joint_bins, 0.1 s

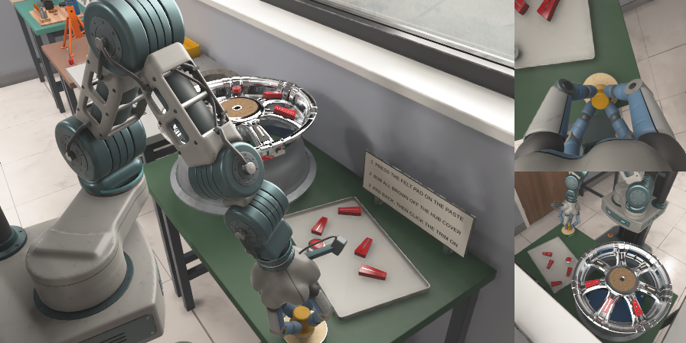R joints -54 119 29 124 -13 19 90, 373 -154 65, 24 -3 -97, -84 -51 -20, 24, tips 0 -20 155, 21 0 156, 0 22 157, -21 0 156. Torso joints 446. Base. Camera 109 -616 747, 33 75 -58, 89 -44 -7

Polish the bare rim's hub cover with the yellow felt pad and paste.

125 126 116 131 128 136 131 14 128 128 128 128 128 128 128 128 128 128 128 128 128 128 128 128
